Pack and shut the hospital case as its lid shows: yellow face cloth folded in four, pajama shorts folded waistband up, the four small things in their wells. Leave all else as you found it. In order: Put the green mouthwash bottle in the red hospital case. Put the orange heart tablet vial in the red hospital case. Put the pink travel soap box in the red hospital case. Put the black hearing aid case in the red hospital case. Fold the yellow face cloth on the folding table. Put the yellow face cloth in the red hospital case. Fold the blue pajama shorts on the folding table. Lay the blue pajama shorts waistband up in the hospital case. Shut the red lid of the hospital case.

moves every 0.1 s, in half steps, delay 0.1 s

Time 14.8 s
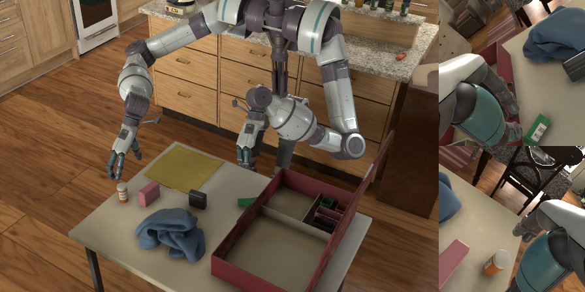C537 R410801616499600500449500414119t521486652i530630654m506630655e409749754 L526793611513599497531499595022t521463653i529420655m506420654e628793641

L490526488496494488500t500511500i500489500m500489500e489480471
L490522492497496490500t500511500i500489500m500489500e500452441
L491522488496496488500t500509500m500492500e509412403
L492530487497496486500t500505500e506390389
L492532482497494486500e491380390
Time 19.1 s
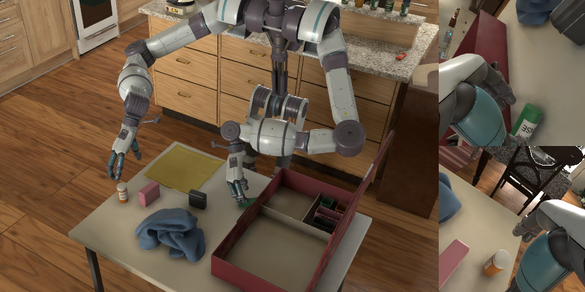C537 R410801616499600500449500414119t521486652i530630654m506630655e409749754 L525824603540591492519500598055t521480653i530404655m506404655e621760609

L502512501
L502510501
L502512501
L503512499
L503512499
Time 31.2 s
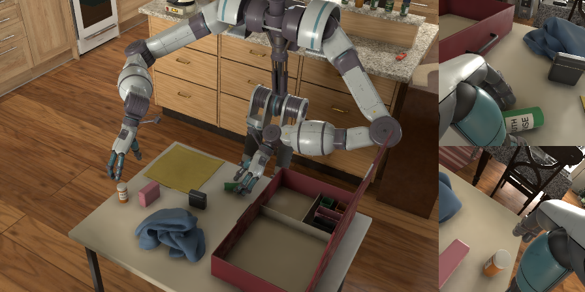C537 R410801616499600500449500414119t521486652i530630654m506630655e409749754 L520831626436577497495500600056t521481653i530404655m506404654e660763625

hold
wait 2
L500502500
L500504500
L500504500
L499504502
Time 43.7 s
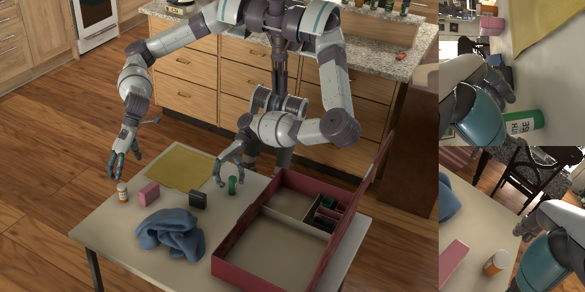C537 R410801616499600500449500414119t521486652i530630654m506630655e409749754 L513825622518565426597500524060t521482653i530402654m506402654e608741599

L500502500e541550521
Le546554525
Le545552529
Le544552531
Le542550532
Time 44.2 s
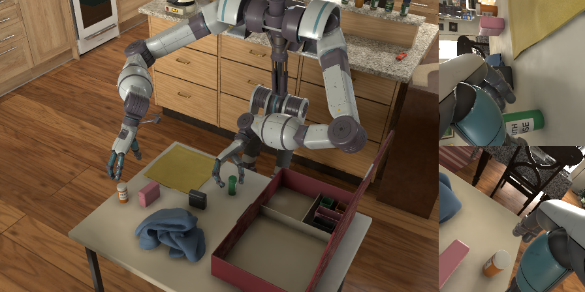C537 R410801616499600500449499414119t521486652i530630654m506630655e409749754 L513825622518565426597500524060t521482653i530402654m506402654e619754605

Le539550533
Le538550537
Le537550539
Le534548540
Le532546541
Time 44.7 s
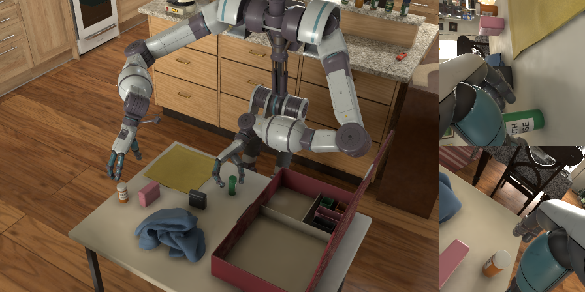C537 R410801616500600500449500414119t521486652i530630654m506630655e409750754 L513825622518565426597500524060t521482653i530402654m506402654e628767615

Le529546542
Le529546544
Le526546546
Le525544547
Le522544550
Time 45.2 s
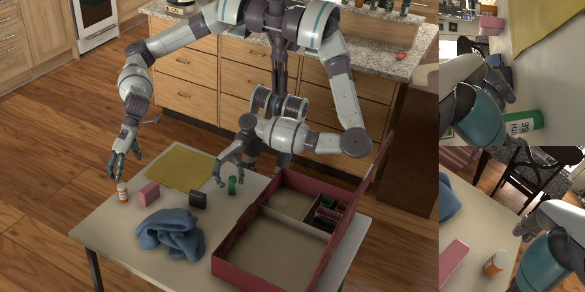C537 R410801616500600500449500414119t521486652i530630654m506630655e409750754 L513825622518565426597500524060t521482653i530402654m506402654e635778626

Le522544552
Le519544554
Le518544555
Le516540557
Le511528540
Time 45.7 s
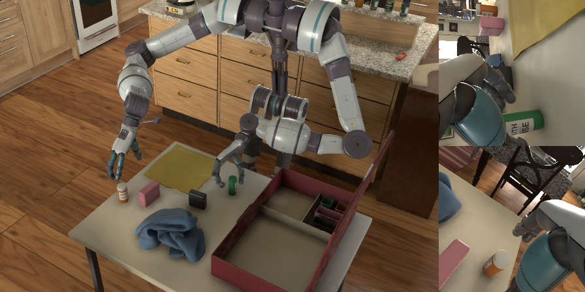C537 R410801616500600500449500414119t521486652i530630654m506630655e409750754 L513825622518565426597500524060t521482653i530402654m506402654e639789640

hold
L499502502498500499500
hold
L500500500
hold
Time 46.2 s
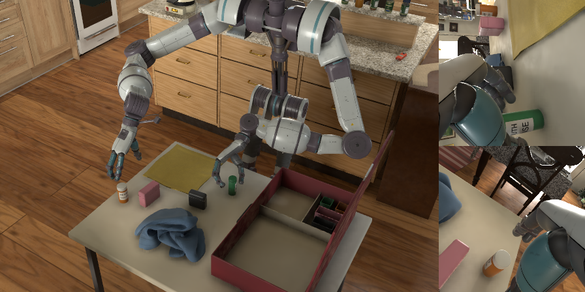C537 R410801616499600500449500414119t521486652i530630654m506630655e409750754 L513825622518564426597500524060t521482653i530402654m506402654e640791642

L500498500502500501500
L500498500508496503500
L501496498512490507500
L499494496518486509500
L499494496522482510500
L502494494524482511500
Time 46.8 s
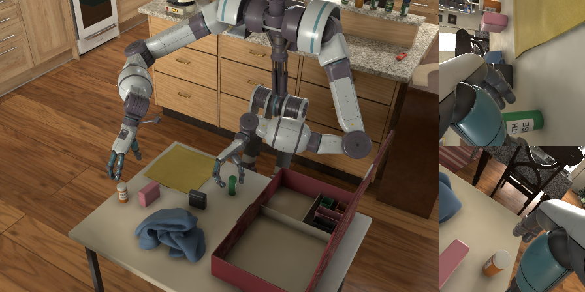C537 R410801616499600500449500414119t521486652i530630654m506630655e409750754 L513824622520572434595502531060t521482653i530402654m506402654e639792643

L502496494524482511500
L503494492524482511500
L502494494524482511500
L502494494523482508500
L499496496522482510500
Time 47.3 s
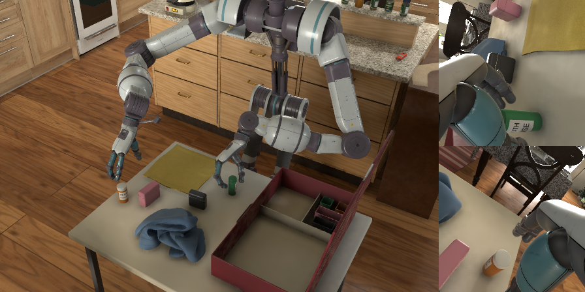C537 R410801616499600500449500414119t521486652i530630654m506630655e409750754 L514824621522586454589502546060t521482653i530402654m506402654e638794645

L500496494522482510500
L502496494521482512500
L503494492519480513500e505504508
L504496495517480517500
L504496495517480517500
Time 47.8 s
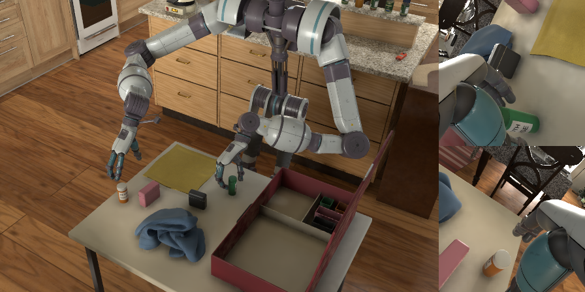C537 R410801616499600500449500414119t521486652i530630654m506630655e409749754 L514823621518595475579501561060t521482653i530402654m506402654e638795648

L503498497517480517500
L502496494516478514500
L503498497516478514500
L501498496515480516500
L503498497514482516500
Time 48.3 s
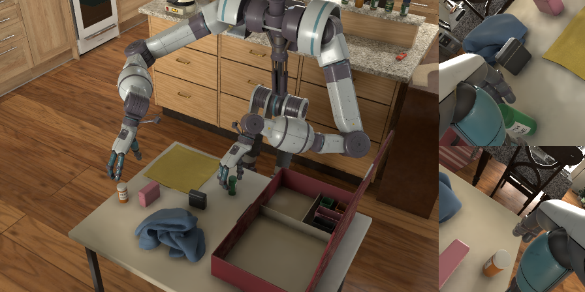C537 R410801616500600500449500414119t521486652i530630654m506630655e409749754 L514822621507599492566501575060t521482653i530402654m506402654e640798654

L503498497511486510500
L503498497506490506500
hold
hold
hold
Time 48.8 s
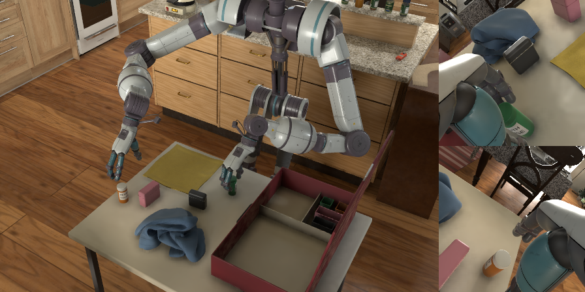C537 R410801616500600500449500414119t521486652i530630654m506630655e409749754 L514822620500600499559501581060t521482653i530402654m506402654e641799656

L496500499t500496500i500502500m500501500
L495502496t500493500i500505500m500505500
L495502496
Lt500496500i500505500m500505500
Lt500496500i500505500m500504500
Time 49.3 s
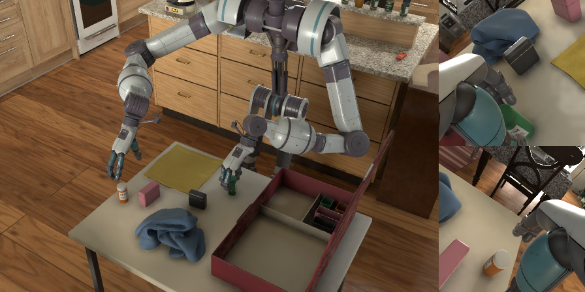C537 R410801616499600500449500414119t521486652i530630654m506630655e409749754 L514822620500600499559501581048t521476653i530407654m506407654e640800656

Li500504500m500504500
Lt500496500i500504500m499504500
Lt500496500i500504500m499504500
Lt500496500i500504500m500504500
Lt500496500i500504500m500504500
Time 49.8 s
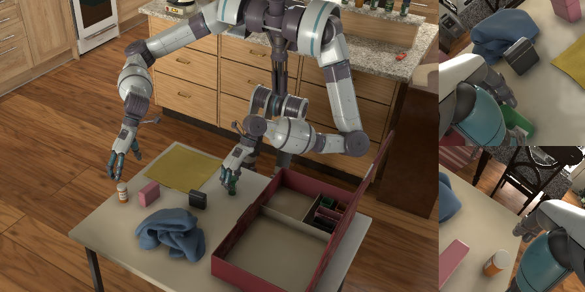C537 R410801616499600500449500414119t521486652i530630654m506630655e409749754 L514822620500600499559501581036t522470653i530414654m506414654e640800656

Lt500496500i500504500m500504500
Lt500496500i500504500m500504500
Lt500496500i500504500m500504500
Lt499500500i500499500m500505500
Lt500497499i500501500m500501500
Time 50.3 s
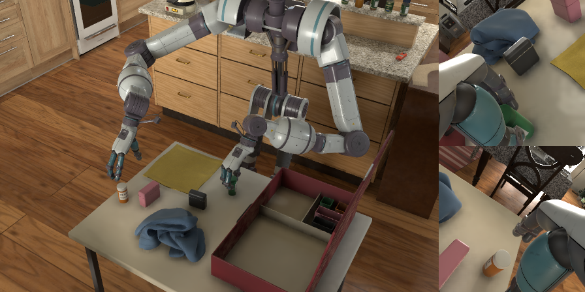C537 R410801616499600500449500414119t521486652i530630654m506630655e409749754 L514822620500600499559501581028t522467654i530418655m506419655e640800656

Lt500490498i500506499m500501499
Lt501487497i500508498m500502499
Lt500490498i500505499
Lt501490497i500506498
Lm501504498
